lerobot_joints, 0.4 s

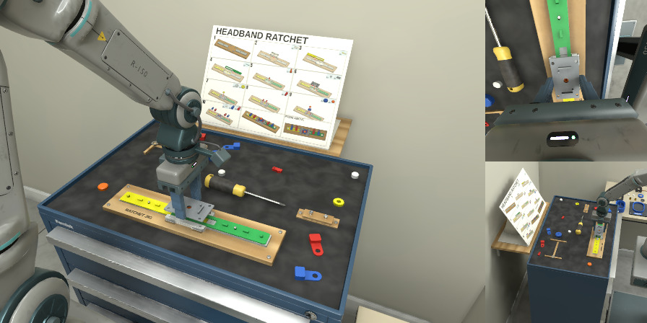R joints -12 8 -19 131 4 41 80, 406 -32 53, 0 0 -100, -100 -3 0, 51. Torso joints 551. Base. Camera -39 -368 538, 74 35 -57, 43 -90 0
{"j1.pos": -12.3, "j2.pos": 7.7, "j3.pos": -18.7, "j4.pos": 131.1, "j5.pos": 3.5, "j6.pos": 41.4, "j7.pos": 79.7, "grip.pos": 47, "t1.pos": 550.6, "forward.pos": 0.0, "left.pos": 0.0, "turn_left.pos": 0.0}

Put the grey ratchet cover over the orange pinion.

{"j1.pos": -12.2, "j2.pos": 8.2, "j3.pos": -18.6, "j4.pos": 131.3, "j5.pos": 3.8, "j6.pos": 40.7, "j7.pos": 79.4, "grip.pos": 37, "t1.pos": 550.6, "forward.pos": 0.0, "left.pos": 0.0, "turn_left.pos": 0.0}
